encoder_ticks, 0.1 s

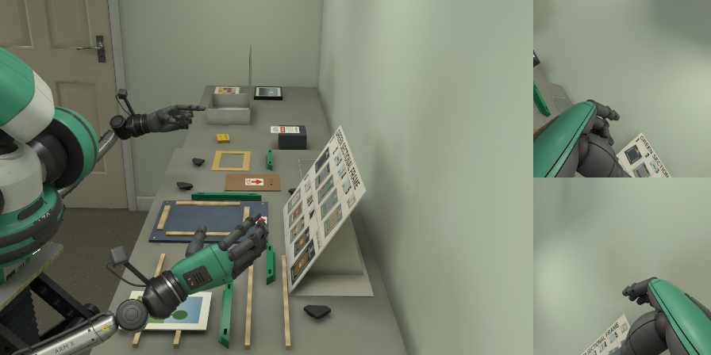R joints 46 52 -39 108 19 12 125, 566 -88 277, 10 98 17, 91 -16 38, 96, tips 15 -12 123, 21 106 124, 4 106 125, -13 107 122, -28 104 102. L joints -24 11 85 126 114 -49 39, 254 554 256, 87 -46 17, -45 -89 -9, 71, tips 15 12 123, 15 -105 124, 6 -43 76, -10 -39 69, -21 -38 62. Torso joints 229. Base. Camera 815 -915 760, -20 89 -41, 98 22 2
2574,2641,1604,3273,2268,2180,3466,96,15,-12,123,21,106,124,4,106,125,-13,107,122,-28,104,102,1774,2173,3014,3478,3350,1493,2493,71,15,12,123,15,-105,124,6,-43,76,-10,-39,69,-21,-38,62,229,0,0,2048

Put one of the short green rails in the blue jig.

2575,2640,1603,3272,2267,2180,3466,96,15,-12,123,21,106,124,4,106,125,-13,107,122,-28,104,102,1760,2215,3018,3443,3342,1470,2480,58,15,1,124,15,-94,125,6,-43,74,-10,-40,66,-21,-39,60,229,0,0,2048
